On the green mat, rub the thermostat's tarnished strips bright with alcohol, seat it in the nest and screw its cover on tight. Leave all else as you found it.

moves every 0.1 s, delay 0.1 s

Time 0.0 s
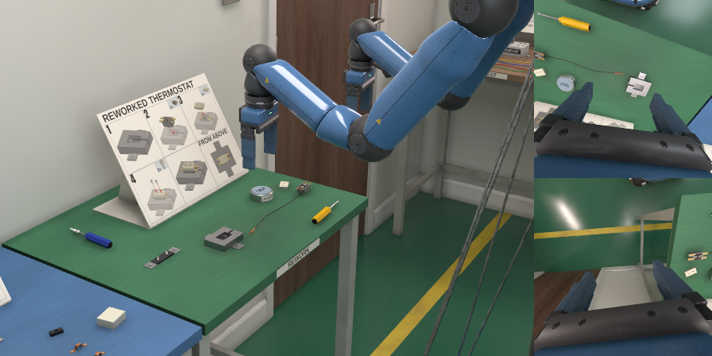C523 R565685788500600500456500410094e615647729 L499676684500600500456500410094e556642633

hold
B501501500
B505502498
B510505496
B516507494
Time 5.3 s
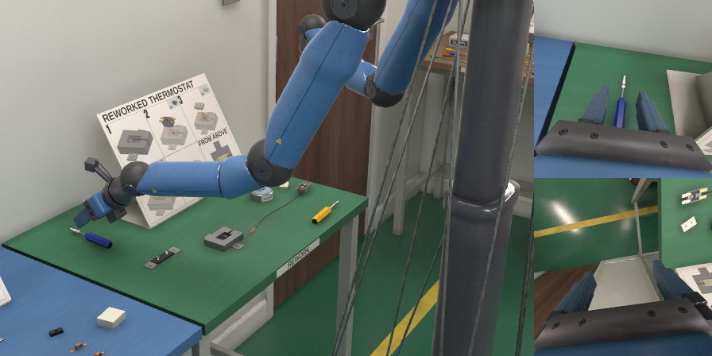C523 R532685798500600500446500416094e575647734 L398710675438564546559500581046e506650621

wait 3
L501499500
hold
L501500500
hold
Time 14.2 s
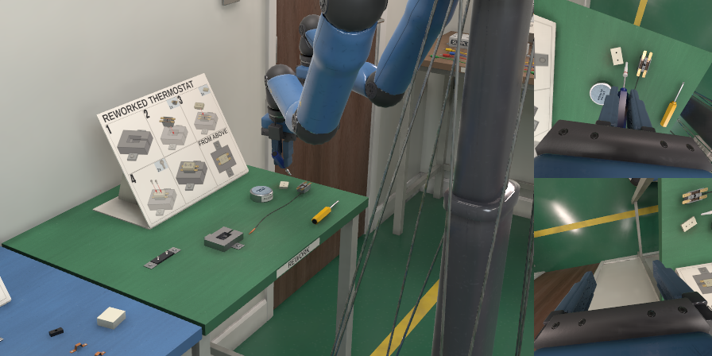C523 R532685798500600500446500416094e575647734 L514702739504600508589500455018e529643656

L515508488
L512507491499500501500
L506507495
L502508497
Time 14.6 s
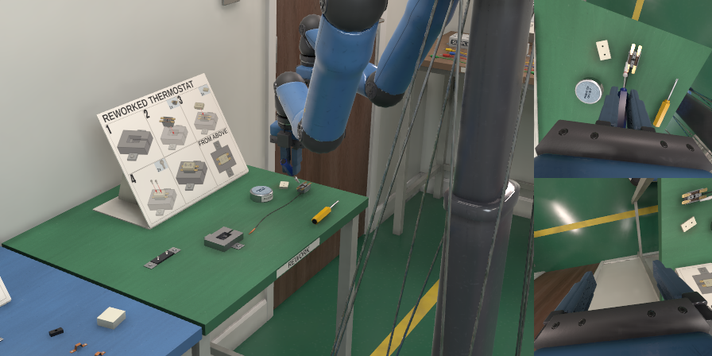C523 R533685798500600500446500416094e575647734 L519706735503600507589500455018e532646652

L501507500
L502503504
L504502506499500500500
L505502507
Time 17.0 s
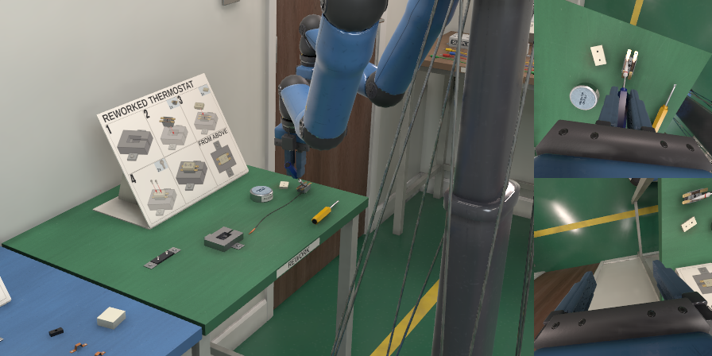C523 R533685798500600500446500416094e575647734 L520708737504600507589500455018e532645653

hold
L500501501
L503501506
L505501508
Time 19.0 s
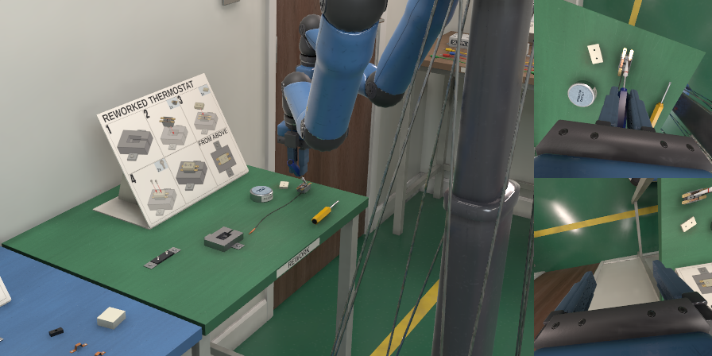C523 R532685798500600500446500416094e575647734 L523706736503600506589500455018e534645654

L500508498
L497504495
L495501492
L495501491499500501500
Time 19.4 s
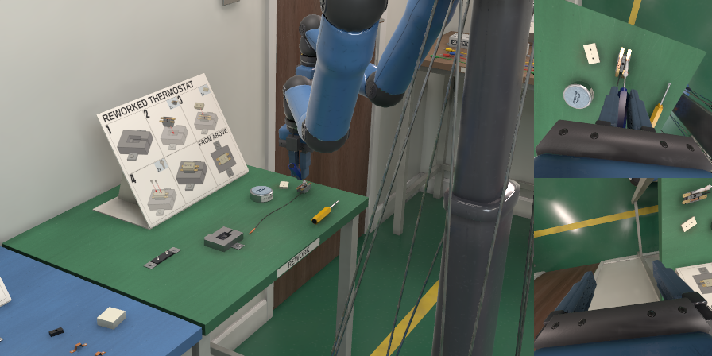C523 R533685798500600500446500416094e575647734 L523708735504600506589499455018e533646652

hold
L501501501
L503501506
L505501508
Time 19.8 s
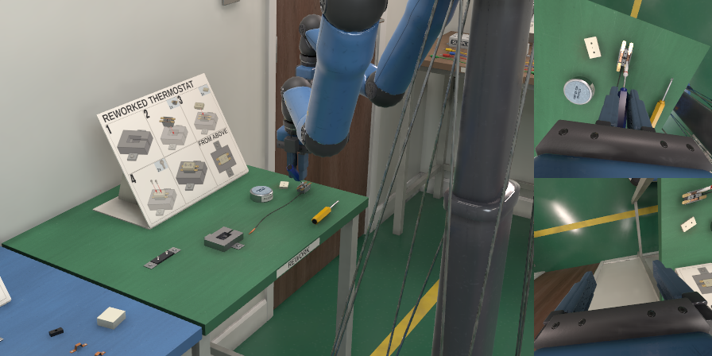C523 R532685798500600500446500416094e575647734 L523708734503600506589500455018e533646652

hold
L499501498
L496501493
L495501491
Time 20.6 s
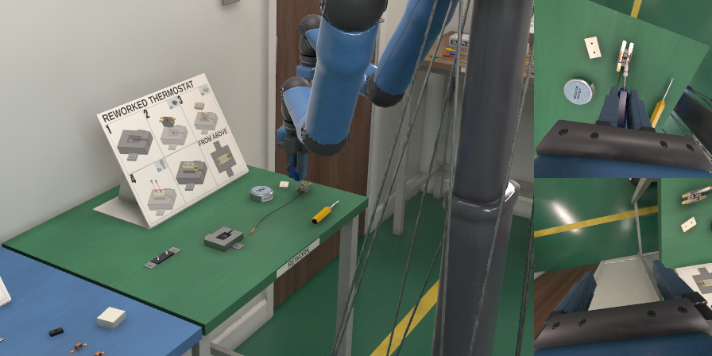C523 R532685798500600500446500416094e575647734 L523708734503600506589500455018e533646652

hold
L499501498
L496501494
L495501491
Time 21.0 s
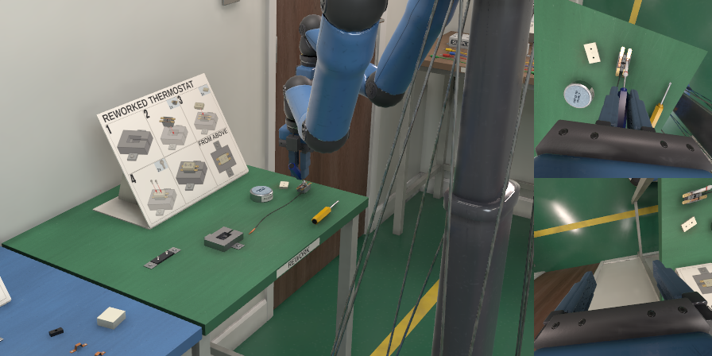C523 R533685798500600500446500416094e575647734 L523708735503600506589500455018e533646652

L496501492
hold
hold
hold
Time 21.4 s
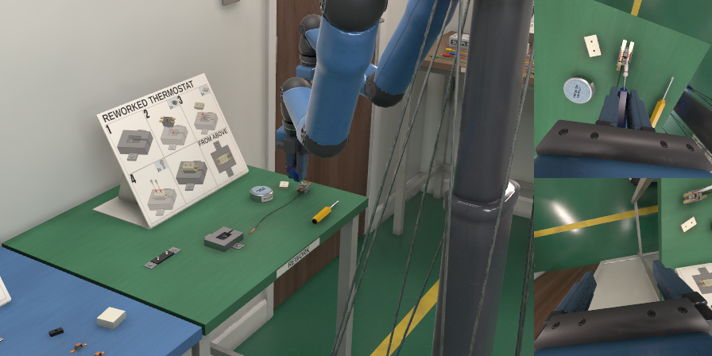C523 R532685798500600500446500416094e575647734 L522708732503600506589500455018e533647650

hold
hold
hold
L502501503
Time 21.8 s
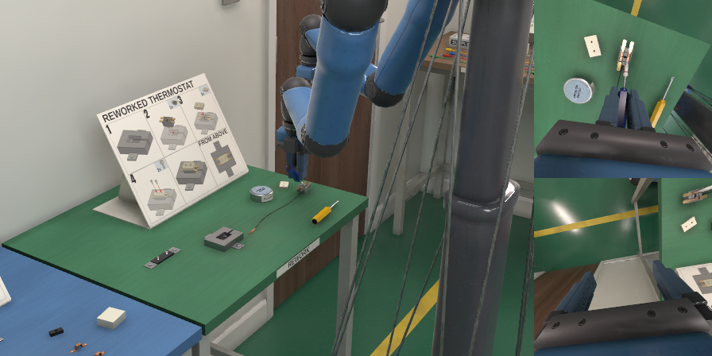C523 R533685798500600500446500416094e575647734 L522708733503600506589500455018e533647650

L504501506
L505501508
L504501507
L501501501
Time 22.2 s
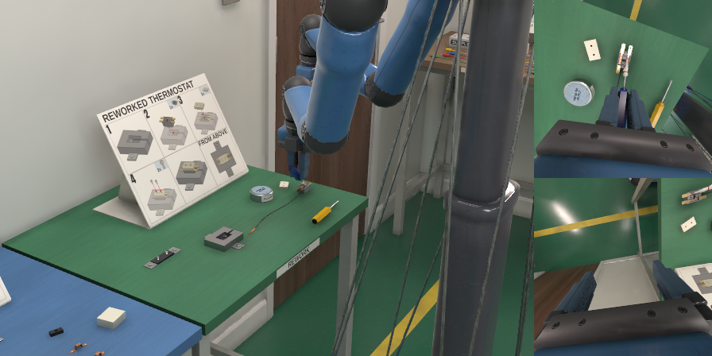C523 R532685798500600500446500416094e575647734 L523708735503600506589500455018e534645653

L497501495
L495501492
L496501492
L499501497
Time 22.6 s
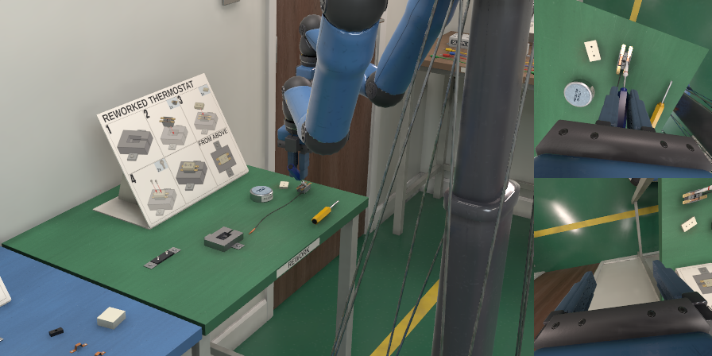C523 R533685798500600500446500416094e575647734 L522708734503600506589500455018e533646651

L502501503
L504501507
L505501507
L502501502
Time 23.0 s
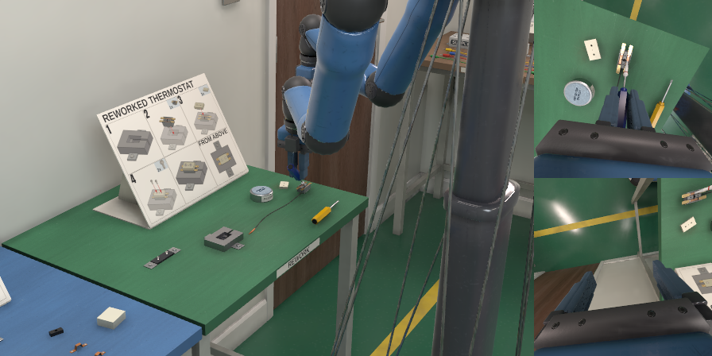C523 R532685798500600500446500416094e575647734 L523708735503600506589500455018e534645653

L497501495
L495501491
L495500491
L498496495
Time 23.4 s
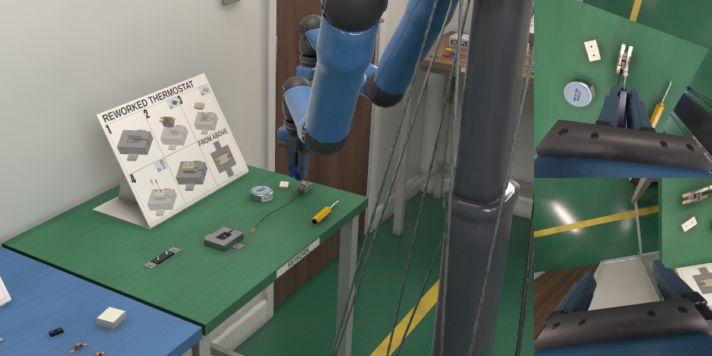C523 R533685798500600500446500416094e575647734 L522708733503600506589500455018e533647651

L498492501
L491489509
L483489514
L478489517
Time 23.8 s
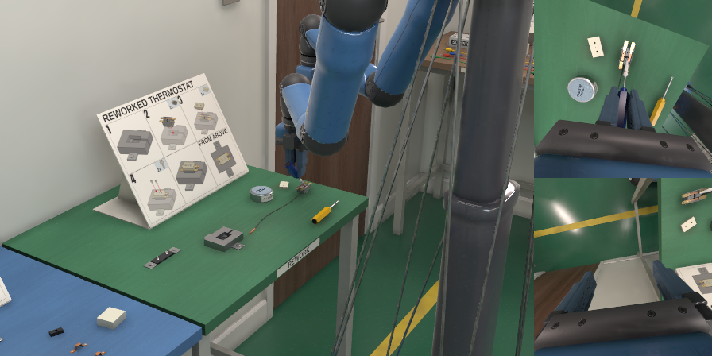C523 R533685798500600500446500416094e575647734 L519704735503600505589500455018e531644654

L479490516
L487494509
L496498502
hold
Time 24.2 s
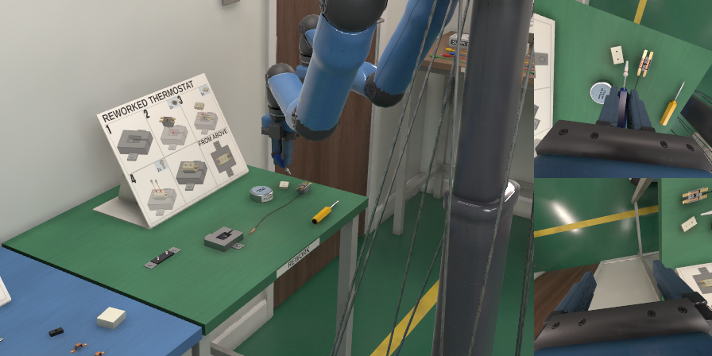C523 R532685798500600500446500416094e575647734 L512701740503600505589499455018e528641659

hold
hold
hold
L492499493500496500500
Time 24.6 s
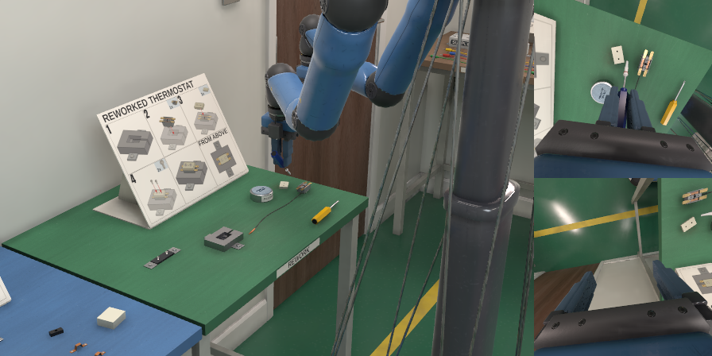C523 R533685798500600500446500416094e575647734 L512701740503600505589500455018e529641659

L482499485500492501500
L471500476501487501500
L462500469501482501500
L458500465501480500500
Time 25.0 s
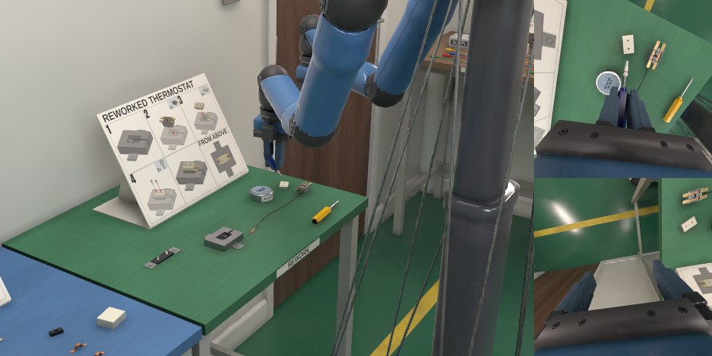C523 R533685798500600500446500416094e575647734 L503701732501600507595501470018e526646650

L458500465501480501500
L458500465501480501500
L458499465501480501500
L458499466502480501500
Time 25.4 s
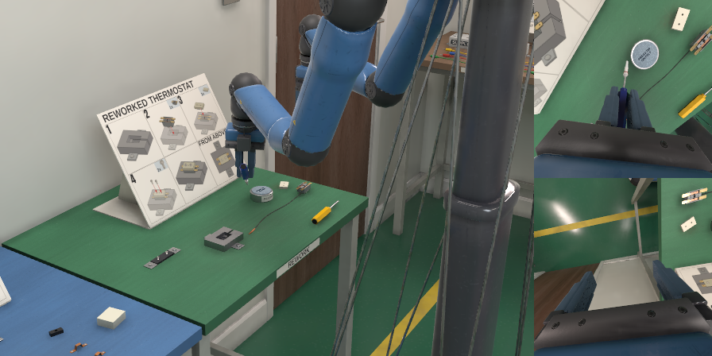C523 R532685798500600500446500416094e575647734 L484701716498600509600502500018e522650640

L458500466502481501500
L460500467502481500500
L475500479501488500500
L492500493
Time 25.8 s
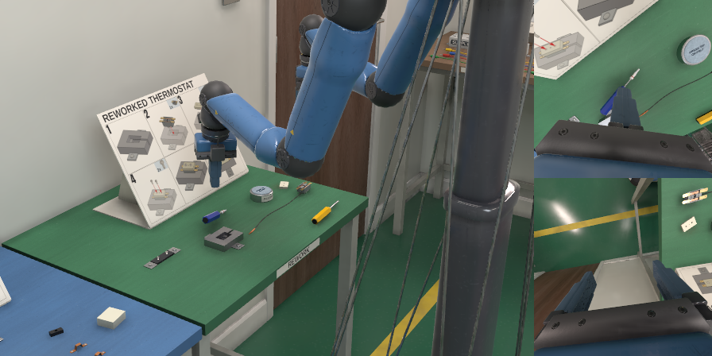C523 R532685798500600500446500416094e575647734 L467701702495599511596501528000e519652633

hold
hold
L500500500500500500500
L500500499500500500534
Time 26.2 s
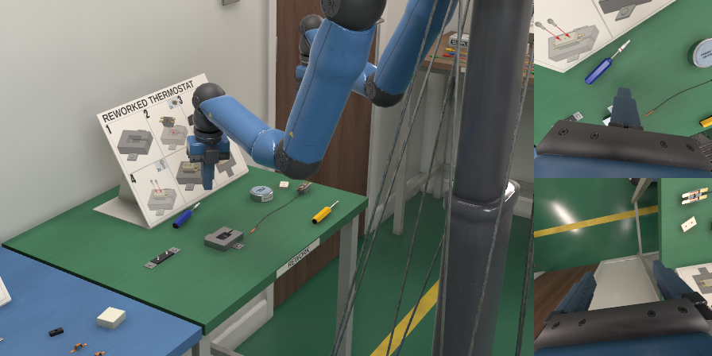C523 R533685798500600500446500416094e575647734 L467701701495599511596502529000e519652633

L497501500502503499500
L493504501504509498500
L487509502507517498500
L482513503511524497500
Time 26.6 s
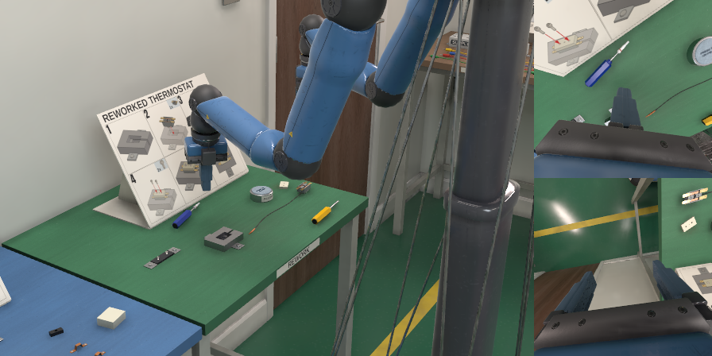C523 R532685798500600500446500416094e575647734 L464702702498599516598499520006e517651632

L478515503514528498500
L476515504516529499500
L480512503514525500500
L486508502511517501500
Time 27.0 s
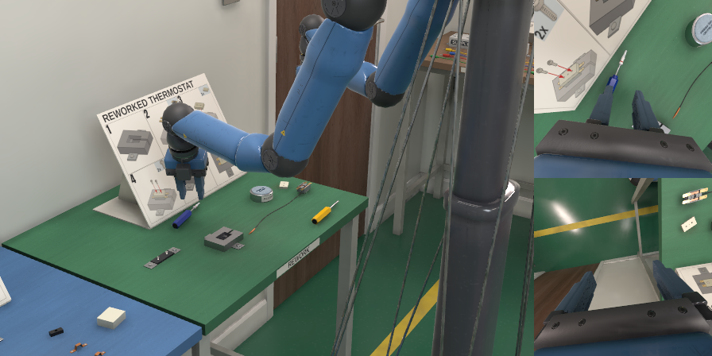C523 R532685798500600500446500416094e575647734 L455709703511593534598497478034e509649632

L493504501507510501500
L498501500
hold
hold
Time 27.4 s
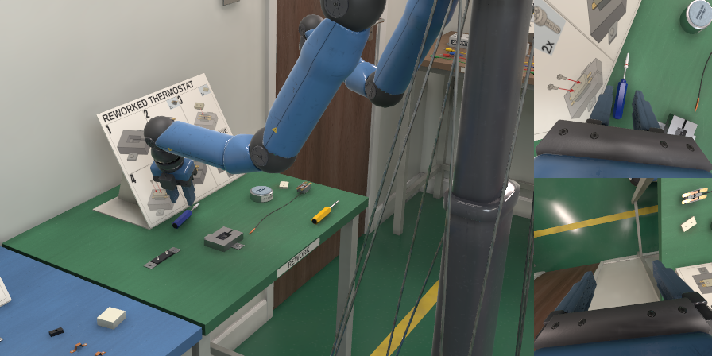C523 R532685798500600500446500416094e575647734 L452711703515590540594500466034e507648632

L500501500
L500509500
L501517500499501500500
L501523500
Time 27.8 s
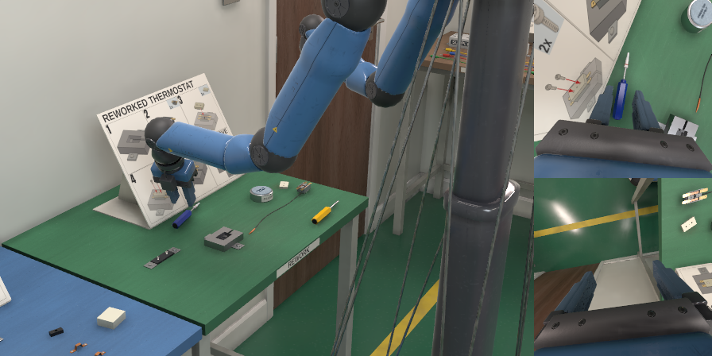C523 R532685798500600500446500416094e575647734 L452714703515591540594500466034e506647633

L500525501
L500519500
L501511500
L500505500
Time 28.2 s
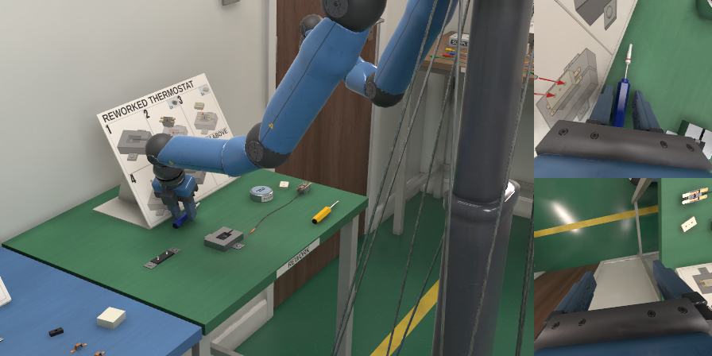C523 R532685798500600500446500416094e575647734 L452723703515591539594500465034e504646634

L500502500500500501467
hold
hold
hold
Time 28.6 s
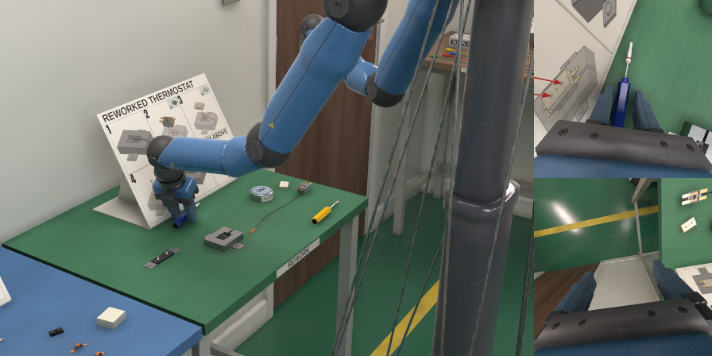C523 R533685798500600500446500416094e575647734 L452723703515591539594500465028e504646634

hold
L500502500
hold
hold
L500498500
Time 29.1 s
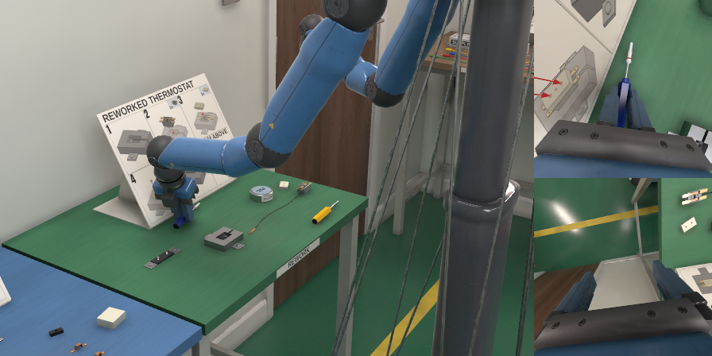C523 R533685798500600500446500416094e575647734 L452723703514591539594500465018e504646634

L500493500
L500485500
L499479497500499500500
L492473489501494502500
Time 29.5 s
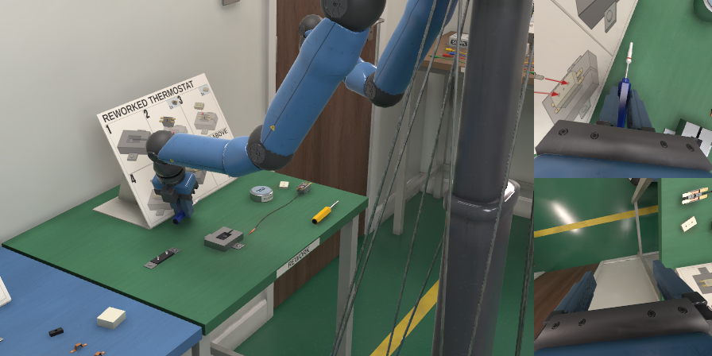C523 R532685798500600500446500416094e575647734 L452717703514591539594501466018e506647633

L484470479502488505500
L476474469503482507500
L471478463505478508500
L468480460507476508500
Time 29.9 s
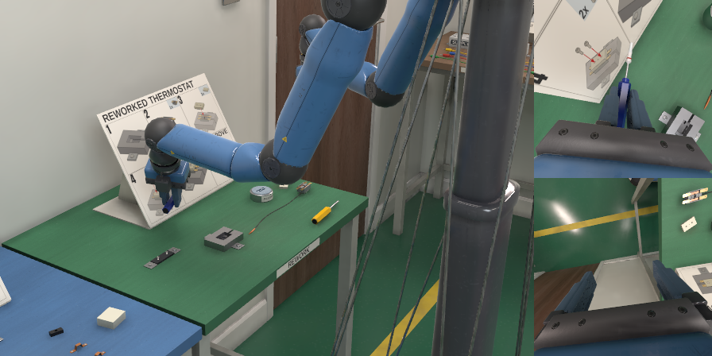C523 R532685798500600500446500416094e575647734 L442706691494589545599511490018e514653623

L468480459508476508500
L468480461509477507500
L468483465509477506500
L466497476506476500500
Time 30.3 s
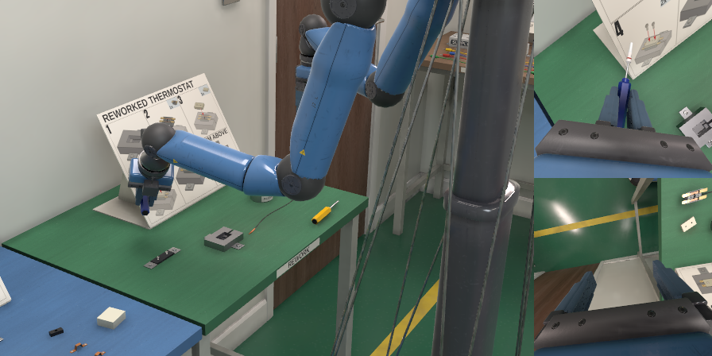C523 R532685798500600500446500416094e575647734 L428697673468581549594520528018e521656615

L463512489503475493500
L460523501499473488500
L459530508497472486500
L464532510497474487500
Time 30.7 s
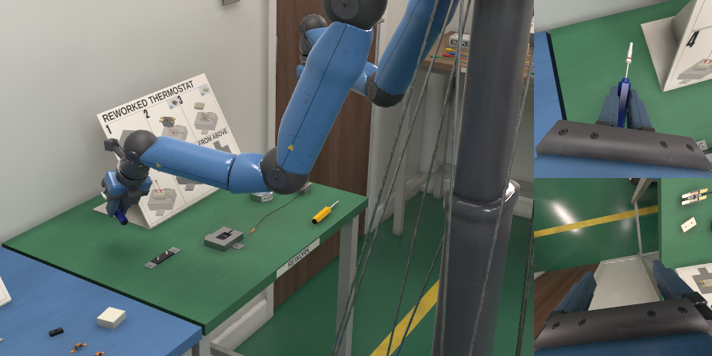C523 R533685798500600500446500416094e575647734 L411706671464586536577506563018e506650621

L470531508497478490500
L480528505498484494500
L491526503499491497500
L499520501
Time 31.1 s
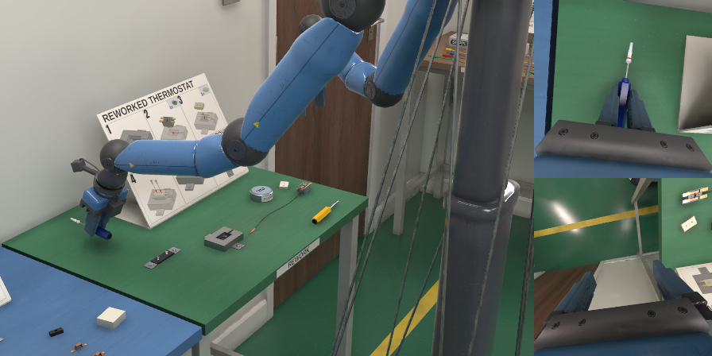C523 R532685798500600500446500416094e575647734 L402720674466591525560500580018e491640629

L501511500
L501505500
hold
hold
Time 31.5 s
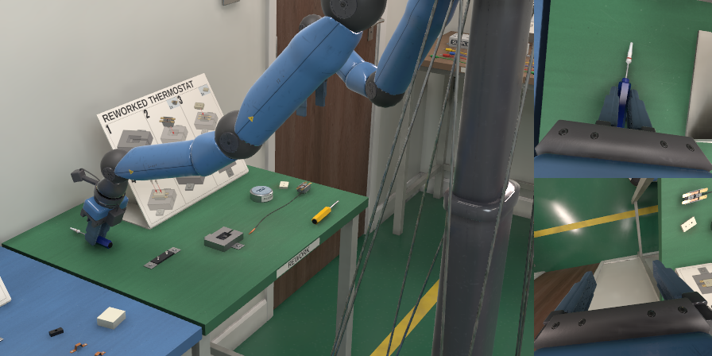C523 R532685798500600500446500416094e575647734 L402723674466591525559500580018e490639629

hold
hold
hold
L499499500
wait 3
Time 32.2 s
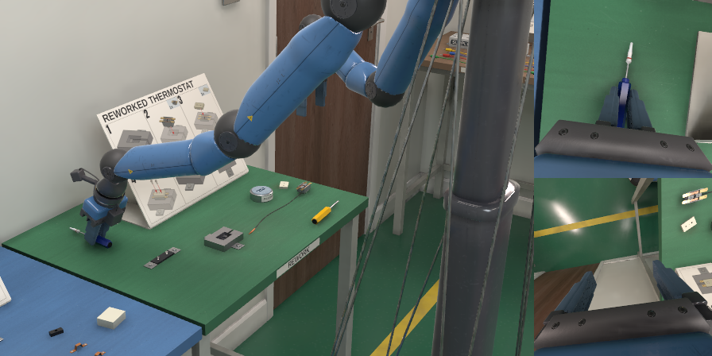C523 R532685798500600500446500416094e575647734 L401723674466591525560500580018e489639629

L501500499500500500517
hold
hold
hold
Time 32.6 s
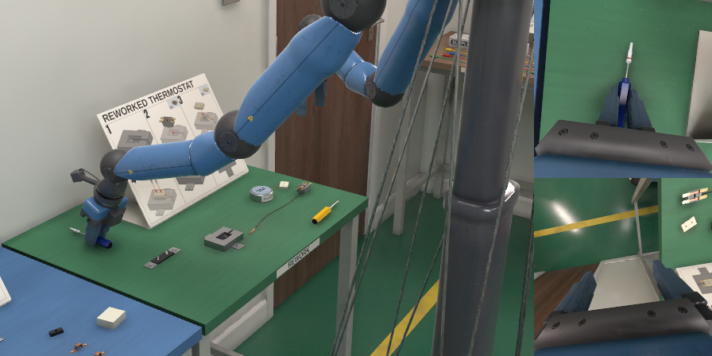C523 R532685798500600500446500416094e575647734 L402723674466591525560500580019e489639629

hold
hold
L500498500
L500493500
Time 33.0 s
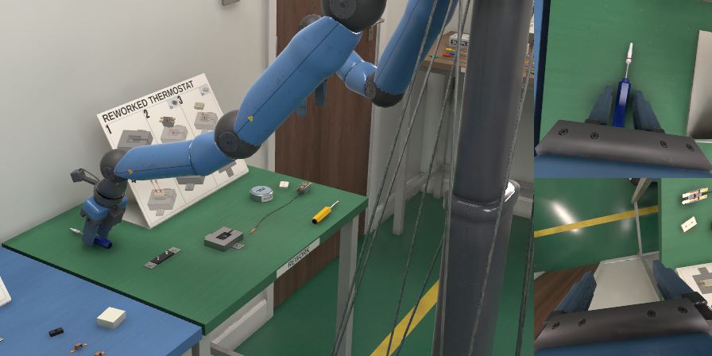C523 R532685798500600500446500416094e575647734 L402722674466591525560500580035e490639629

L500488500
L500484500
L501483500
L501483500
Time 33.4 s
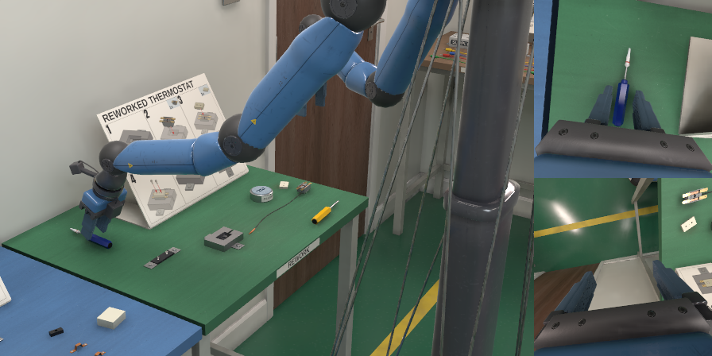C523 R532685798500600500446500416094e575647734 L402716674466591525560500580035e492641628

L500485500
L500492500
hold
L500500500
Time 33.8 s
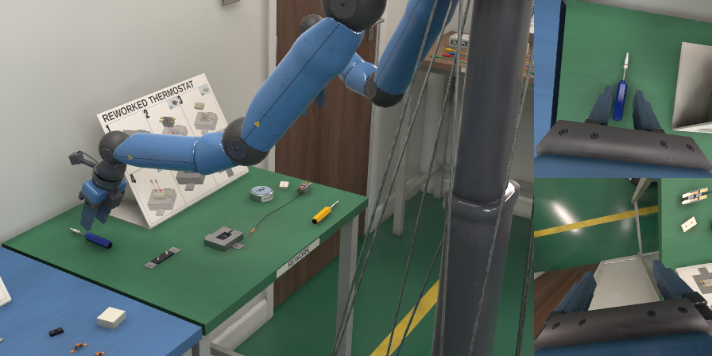C523 R532685798500600500446500416094e575647734 L402712674466591525560500580035e493642628

hold
R500498500 L500498500
R500493500e500494500 L500493499e499493500
R500487500e500486500 L500487499e499486500
R501484500e500483500 L500483500e499482500
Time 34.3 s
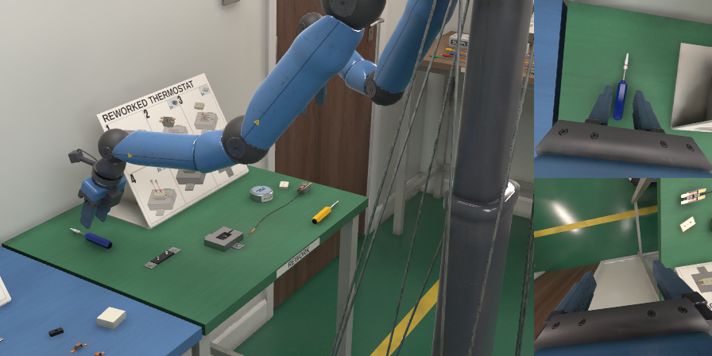C523 R532682798500600500446500416094e575644734 L401709674466591525560500580035e493639628

R501487499e500486500 L501487500e500486500
R500493499 L501494500
hold
R500500500 L500500500
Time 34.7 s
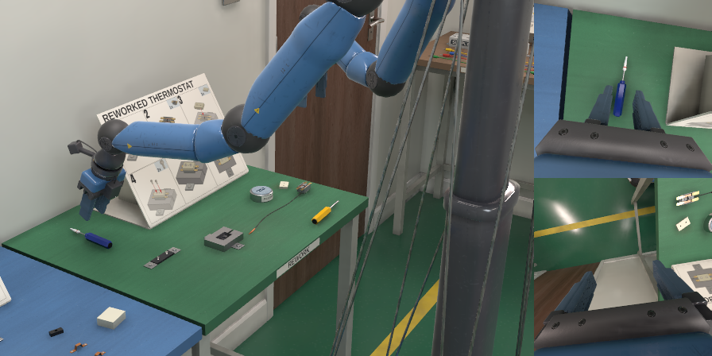C523 R533678798500600500446500416094e575641734 L402706674466591525560500580035e493635628

hold
hold
R499505490500508500460 L508501495496507500486
R498513479500518500460 L517503491492516500500
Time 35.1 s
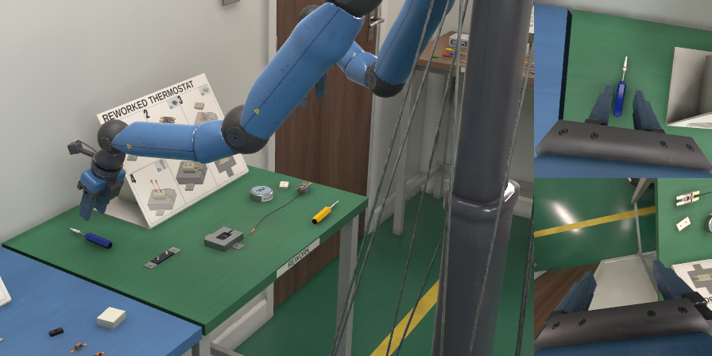C523 R532679797500600500442500419094e575641732 L403706673467591524563502578035e494636627

R497521466500528500460 L526505486487526500500
R496526457500536500500 L534506481484533499500
R495529452500539500500 L537507479484537498500
R494530452500540500460 L537508479485538497500
